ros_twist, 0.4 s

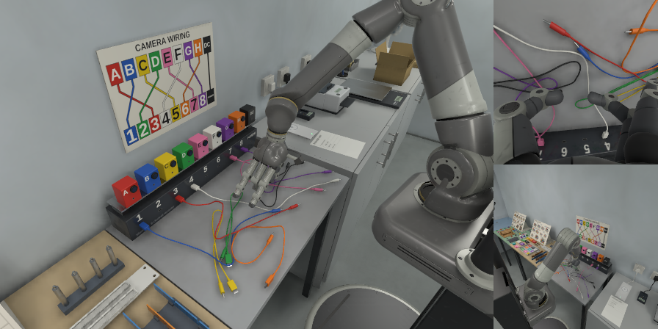R 505 187 923, 4 15 -99, -22 97 14, 40, tips 0 -33 158, 30 123 159, 0 30 160, -30 123 159. Base. Camera 1 725 1558, 59 -54 -60, -67 -75 1

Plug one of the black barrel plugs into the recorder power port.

twist: {linear: {x: -0.001, y: -0.001, z: 0.024}, angular: {x: 0.00, y: 0.00, z: 0.00}}
gripper: {position: 0.040}
thumb: {thumb_x: 0.000, thumb_y: 0.000, thumb_z: 0.000}
index: {index_x: 0.000, index_y: 0.000, index_z: 0.000}
middle: {middle_x: 0.000, middle_y: 0.000, middle_z: 0.000}
ring: {ring_x: 0.000, ring_y: 0.000, ring_z: 0.000}
cmd_vel: {linear: {x: 0.000, y: 0.000}, angular: {z: 0.000}}
